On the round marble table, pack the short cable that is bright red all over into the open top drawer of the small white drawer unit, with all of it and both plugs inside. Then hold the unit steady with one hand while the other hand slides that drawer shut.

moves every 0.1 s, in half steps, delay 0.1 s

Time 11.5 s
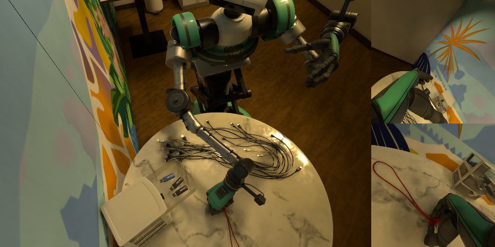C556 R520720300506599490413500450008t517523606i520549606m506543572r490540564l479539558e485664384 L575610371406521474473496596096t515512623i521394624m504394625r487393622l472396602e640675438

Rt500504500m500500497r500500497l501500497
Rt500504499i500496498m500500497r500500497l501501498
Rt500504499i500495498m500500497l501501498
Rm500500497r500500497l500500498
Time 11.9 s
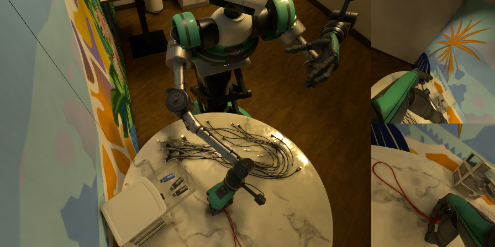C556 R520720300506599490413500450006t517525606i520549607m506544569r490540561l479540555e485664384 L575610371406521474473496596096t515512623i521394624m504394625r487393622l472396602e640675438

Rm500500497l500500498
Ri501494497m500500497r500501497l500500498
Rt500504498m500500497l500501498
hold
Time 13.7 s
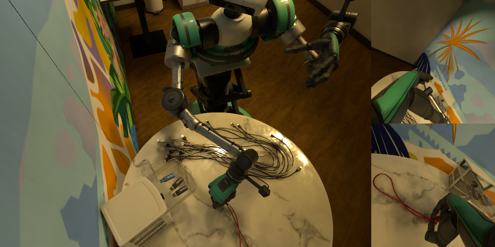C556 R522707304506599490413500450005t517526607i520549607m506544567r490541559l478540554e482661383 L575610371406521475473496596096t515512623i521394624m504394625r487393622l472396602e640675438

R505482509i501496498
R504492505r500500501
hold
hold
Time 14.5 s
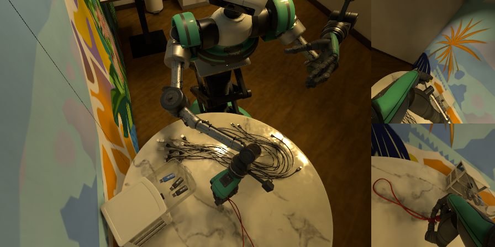C556 R523703305504599491414499448005t518526607i520549608m506544567r490541560l478540554e481659383 L575610371406521475473496596096t515512623i521394624m504394625r487393622l472396602e640675438

R499432511493484512500e475470495
R498410513492478515500e472464496
R499400517493474517500e472462496
R494390516491474519500e470456498
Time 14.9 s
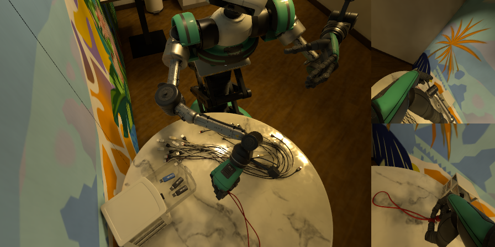C556 R522687307497599485423488437005t518526607i520549608m506544567r490541560l478540554e475653382 L575610371406521475473496596096t515512623i521394624m504394625r487393622l472396602e640675438

R486394517492474521500e468456499
R477394513491474519500t500503499i500495497m500500499r500500499
R468396512491474519500t500502499
R455400509491476517500i501496498
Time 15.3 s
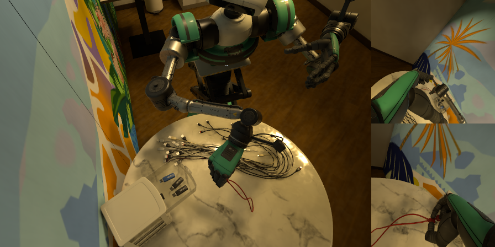C556 R518665310486596477439474425005t518527608i519549608m506544567r490541560l478540554e468644383 L575610371406521475473496596096t515512623i521394624m504394625r487393622l472396602e640675438

R447402510493476517500m500500501
R438404508493476517500r500500501e438462523
R436404509493476517500i500496497e437462527
R435406507491476517500i499497497e438466531
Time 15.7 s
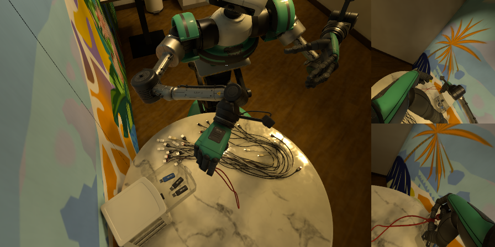C556 R506646311479593469456463418004t518527607i521548608m506544568r490541560l478540554e456637387 L575610371406521475473496596096t515512623i521394624m504394625r487393622l472396602e640675437

R435408507491476517500
R431416508491476517500t500503498i500496497r500500499
R426428510493476517500t500502498m500500499
R419444510493476517500t500503498
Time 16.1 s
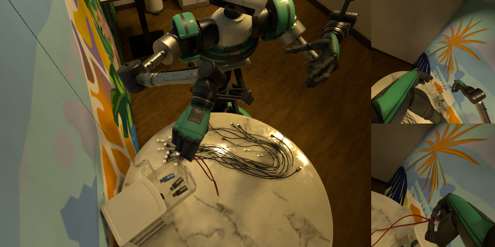C556 R492629312474588460475454415005t518527607i519549607m506544568r490541560l478540554e444633395 L575610371406521475473496596096t515512623i521394624m504394625r487393622l472396602e640675438

R413458509491476517500i501495497
R405476510491476517500t500504498m500500499r500501499l500501499
R398490510491476517500i501494496m500500498r500501498l500501498
R397500510493476517500t500504497m500500497
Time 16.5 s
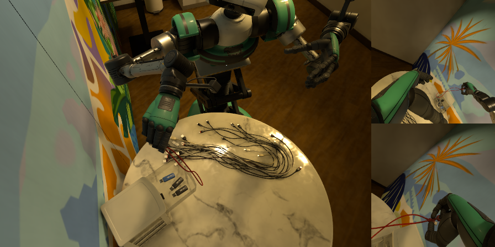C556 R473623314471582450496447415004t518527608i520549608m507544566r490542559l478541553e430635408 L575610371406521475473496596096t515512623i521394624m504394625r487393622l472396602e640675438

R397504512493476517500r500501498l500501498
R407506511492478515500m500501498r500501498
R421504509493482512500
R445504504496486507500
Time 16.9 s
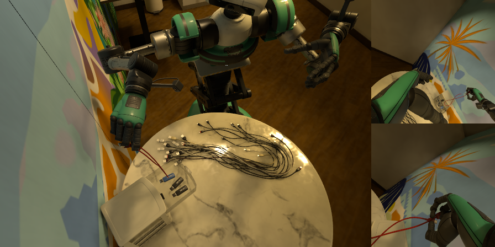C556 R455624316470576442514443419004t517528607i522549608m507545563r490543556l478542551e420637426 L574610371406521475473496596096t515512623i521394624m504394625r487393622l472396602e640675438

R463502503497492505500i498495497
R484502501t500501498i498496498m500499501r500500501l501500501
Rm500499503r500499502l501499502
Rr500499503
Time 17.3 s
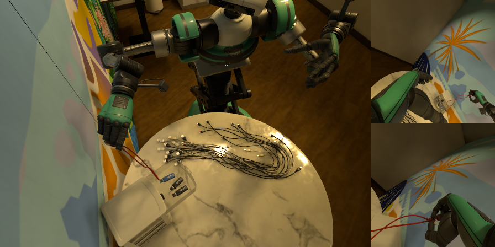C556 R450624316471574440519443420005t518527607i519550608m507544564r490543557l478541552e418637430 L575610371406521475473496596096t515512623i521394624m504394625r487393622l472396602e640675437

Rm500500503l501499502
hold
hold
hold
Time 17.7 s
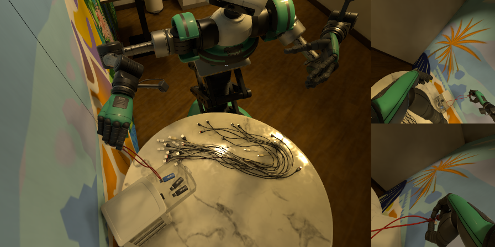C556 R450624316471574440518443420005t518527607i520549608m507544567r490542560l479540554e418637430 L575610371406521475473496596096t515512623i521394624m504394625r487393622l472396602e640675437

hold
hold
hold
hold
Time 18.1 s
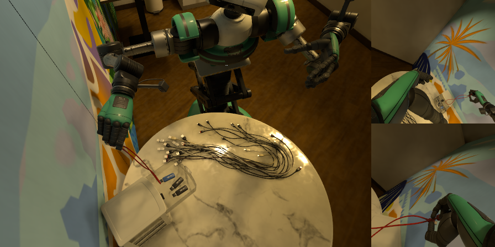C556 R450624316471574440518443420005t518527607i520549608m507544567r490542560l479540554e418637430 L575610371406521474473496596096t515512623i521394624m504394625r487393622l472396602e640675437

hold
hold
hold
hold
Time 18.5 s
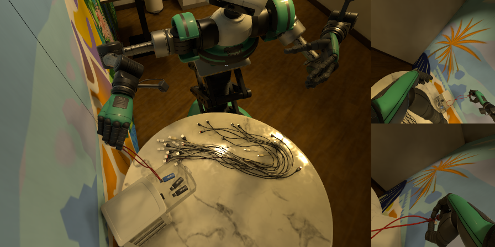C556 R450624316471574440518443420005t518527607i520549608m507544567r490542560l479540554e418637430 L575610371406521474473496596096t515512623i521394624m504394625r487393622l472396602e640675437

hold
hold
hold
hold
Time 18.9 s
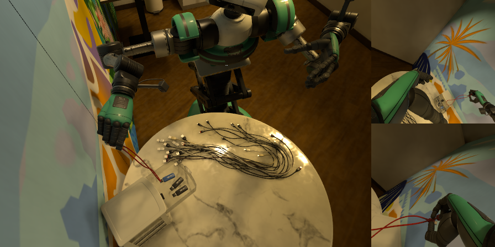C556 R450624316471574440518443420005t518527607i520549608m507544567r490542560l479540554e418637430 L575610371406521474473496596096t515512623i521394624m504394625r487393622l472396602e640675437

hold
R501506502
R501514502
R499528502500498500500
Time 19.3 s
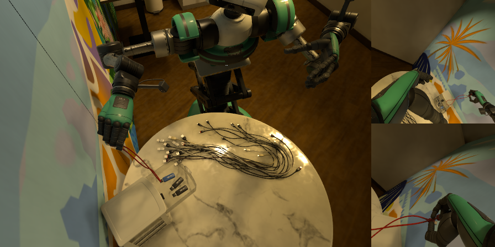C556 R450625316471574440518443420005t518527607i520549608m507544567r490542560l479540554e418637431 L575610371406521474473496596096t515512623i521394624m504394625r487393622l472396602e640675437

R499540502
R499552502
R501560502
R503562503
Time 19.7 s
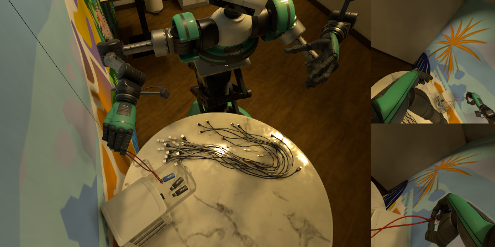C556 R450635316471574440519443420005t518527607i520549608m507544567r490542560l479540554e416638435 L575610371406521475473496596096t515512623i521394624m504394625r487393622l472396602e640675437

R505562503
R516556497502498499500
R526550490504498501500
R539544484504496501500
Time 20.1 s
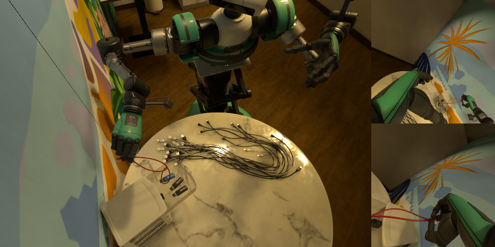C556 R453646316472575440520443420005t518527607i520549608m507544567r490542560l479540554e416638436 L574610371406521474473496596096t515512623i521394624m504394625r487393622l472396602e640675437

R543544483504496501500
R543544483504496501500
R541544484502496501500
R539546482504494501500
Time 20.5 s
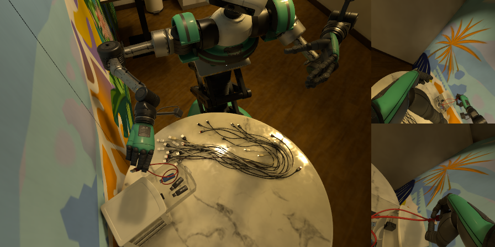C556 R461655312473576442522446419005t518527607i520549608m507544567r490542560l479540554e418639429 L575610371406521474473496596096t515512623i521394624m504394625r487393622l472396602e640675437

R537548483505492503500
R535548485505492503500
R536550487507492502500
R531548491507494502500
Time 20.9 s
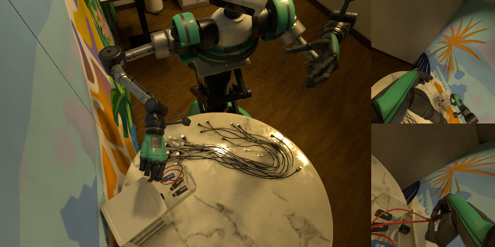C556 R469665309475578443527449418005t518527607i520549608m507544567r490542560l479540554e420641423 L575610371406521474473496596096t515512623i521394624m504394625r487393622l472396602e640675437

R526548496509496503500
R523548499509496503500e509502481
R517546501509498503500
R509540502509498503500
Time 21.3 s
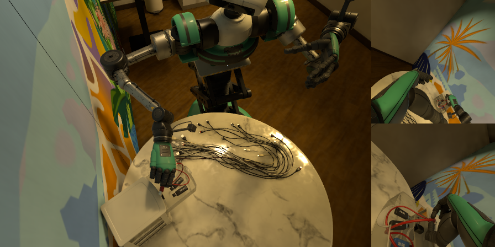C556 R473675308474581448530455416005t518527607i520549608m507544567r490542560l479540554e422642419 L575610371406521474473496596096t515512623i521394624m504394625r487393622l472396602e640675438

R501540502509498503500
R493532498509498503500
R489526497507500502500
R489516499
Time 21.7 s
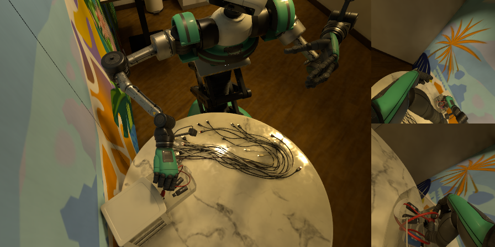C556 R472682308473584453532461413005t518527607i520549608m507544567r490542560l479540554e423643418 L575610371406521474473496596096t515512623i521394624m504394625r487393622l472396602e640675438

R494510500502500501500
hold
hold
hold
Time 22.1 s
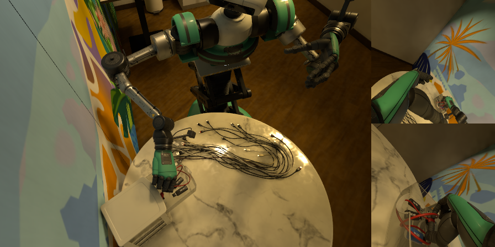C556 R472684308472584454532463413005t518527607i520549608m507544567r490542560l479540554e423644418 L575610371406521474473496596096t515512623i521394624m504394625r487393622l472396602e640675438

Ri501497497m500500502r500499501l500500501
Rt500503499i500503498r500500502l501499502
Rt500505499i499510499m500500505r500500502l500499504
Ri498511500m500500505r500500502l500499504
